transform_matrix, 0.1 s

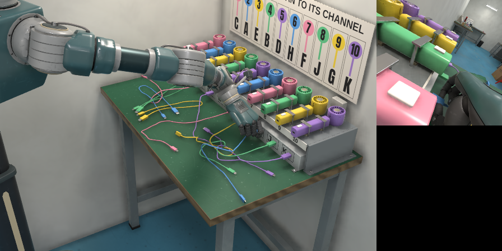R 615 -404 24, 17 -19 -97, -31 -94 13, 2, tips 17 35 105, 18 60 108, 6 46 63, -10 43 56, -22 42 51. Base. Camera -484 -1045 892, 64 54 -55, 65 -76 0
matrix: 0.935 -0.313 0.168 0.615 -0.279 -0.940 -0.195 -0.404 0.219 0.135 -0.966 0.024; gripper: 0.002; thumb: 0.017 0.035 0.105; index: 0.018 0.060 0.108; middle: 0.006 0.046 0.063; ring: -0.010 0.043 0.056; little: -0.022 0.042 0.051
base: 0.000 0.000 0.000

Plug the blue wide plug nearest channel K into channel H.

matrix: 0.935 -0.309 0.174 0.621 -0.274 -0.942 -0.195 -0.406 0.224 0.135 -0.965 0.027; gripper: 0.000; thumb: 0.021 0.054 0.094; index: 0.023 0.040 0.095; middle: 0.006 0.045 0.062; ring: -0.010 0.043 0.055; little: -0.022 0.042 0.050
